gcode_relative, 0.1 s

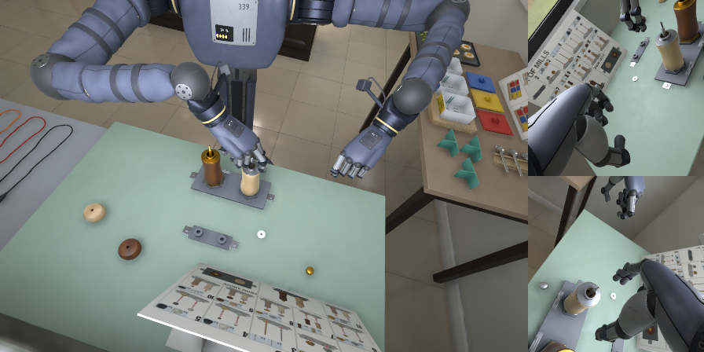R 458 36 203, -3 0 -100, 42 91 -1, 81, tips 15 -2 125, 24 92 126, 7 95 126, -10 40 66, -21 39 59. L 472 299 192, 0 0 -100, -64 76 0, 25, tips 16 -19 107, 16 -75 107, 6 -43 74, -10 -41 66, -21 -39 60. Base. Camera 847 41 711, -55 8 -83, 1 100 9

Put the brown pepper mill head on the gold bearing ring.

T1 G91 G1 X9.7 Y-17.0 Z-5.0 A0.0 B0.0 C0.0 S77.4
T1 M100 (thumb) 0.0 1.3 -0.3
